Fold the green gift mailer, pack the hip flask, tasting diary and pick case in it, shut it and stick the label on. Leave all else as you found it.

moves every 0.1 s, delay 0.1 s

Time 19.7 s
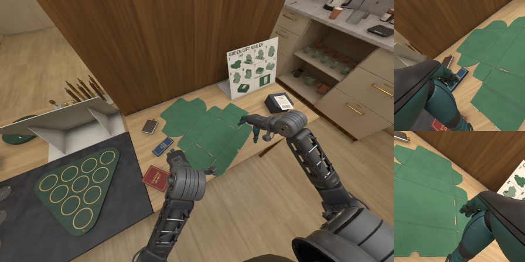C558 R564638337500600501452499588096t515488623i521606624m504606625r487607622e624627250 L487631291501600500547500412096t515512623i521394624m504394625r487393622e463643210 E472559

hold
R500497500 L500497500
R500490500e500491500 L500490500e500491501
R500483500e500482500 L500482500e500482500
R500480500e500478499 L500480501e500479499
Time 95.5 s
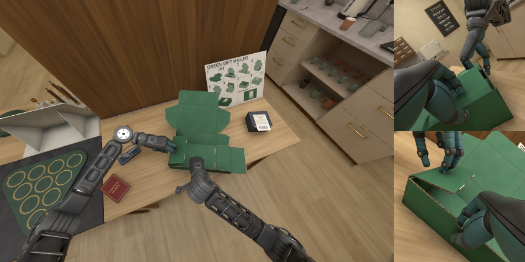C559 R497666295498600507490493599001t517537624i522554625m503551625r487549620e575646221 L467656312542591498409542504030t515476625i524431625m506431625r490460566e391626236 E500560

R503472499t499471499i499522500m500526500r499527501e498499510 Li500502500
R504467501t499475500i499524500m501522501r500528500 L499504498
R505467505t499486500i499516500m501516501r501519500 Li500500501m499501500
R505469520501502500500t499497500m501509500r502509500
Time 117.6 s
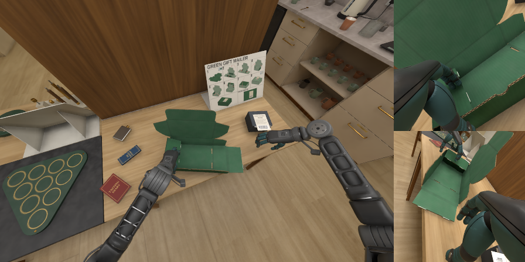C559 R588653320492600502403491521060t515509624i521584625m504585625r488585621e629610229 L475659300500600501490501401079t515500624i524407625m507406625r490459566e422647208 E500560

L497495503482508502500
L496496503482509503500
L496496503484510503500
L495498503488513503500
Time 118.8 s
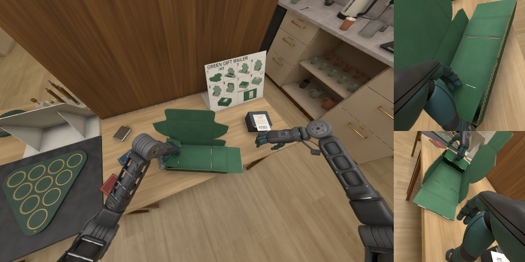C559 R588653320492600502403491521060t515509624i521584625m504585625r488585621e629610229 L467657302479596480432471433078t515500624i524407625m506407625r490459566e415641230 E500560

L494503503503517495500m500498501
L493504502506515492500
L493505501507513490500
L494507500507509488500
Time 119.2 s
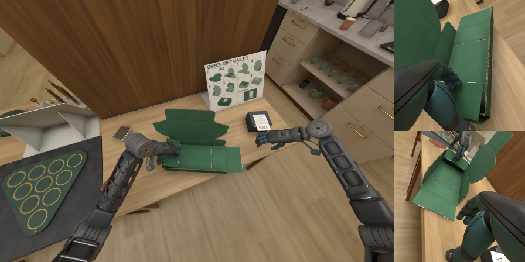C559 R588653320491600502403491521060t515509624i521584625m504585625r488585621e629610229 L465658304486599492415484450079t515500624i524407625m506405626r490459566e410640226 E500560

L495508500507505487500
L496508499507501487500
L497509498507498488500m500500499
L498509497506496490500m500501499
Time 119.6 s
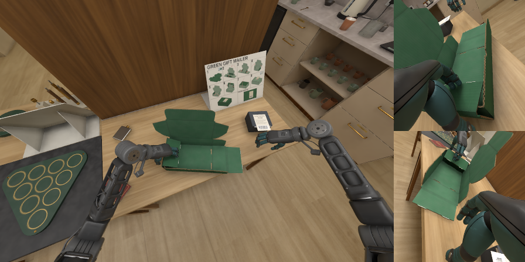C559 R588653320491600502403491521060t515509624i521584625m504585625r488585621e629610229 L464661304503600501412503453079t515500624i524407625m507405626r490459566e407641218 E500560

L499509497505495492500
L500507498503496495500m499502500
hold
L500502500m499503501
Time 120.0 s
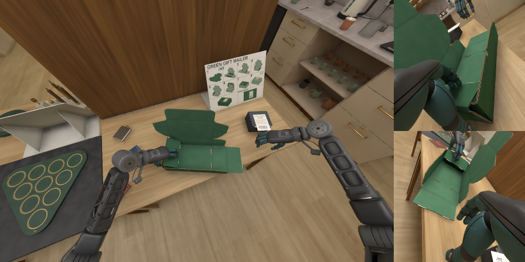C559 R588653320491600502403491521060t515509624i521584625m504585625r488585621e629610230 L464663303513599509416516449080t515500624i524407625m506404625r490459566e408642208 E500560

hold
hold
L499500503498505503500t500495500i500505500m500501500e500499514
L499499506496511506500t500488500i500512500
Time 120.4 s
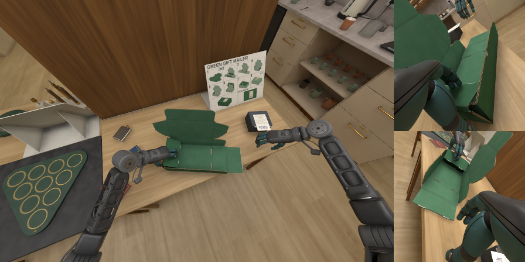C559 R588653320492600502403491521060t515509624i521584625m504585625r488585621e629610230 L464663304512599508414514451078t515499624i524408625m506405625r490459566e408642210 E500560

L500498508496515507500t500488500i500512500
L500498508497516507500t500489500i500512500
L501498508497516507500t500490500i500497500
L502498507497516507500t500491500m500499500
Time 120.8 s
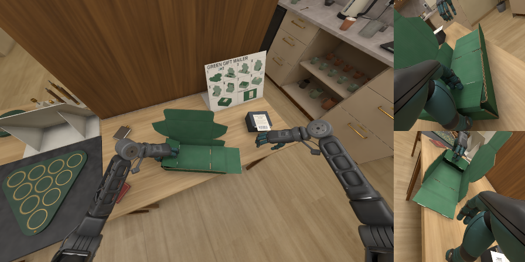C559 R588653320492600502403491521060t515509624i521584625m504585625r488585621e629610229 L464662306504600502405505470059t515486625i524420625m506406625r490459566e406640220 E500560

L502498507498516507500t500502500i500501500m500501500
L502499507499515507500t501492498i499512499m500507500r500500499
L503500507499515507500t502479495i498519498m500515499r500500497
L503500505500513507500t502469491i498521497m500518498
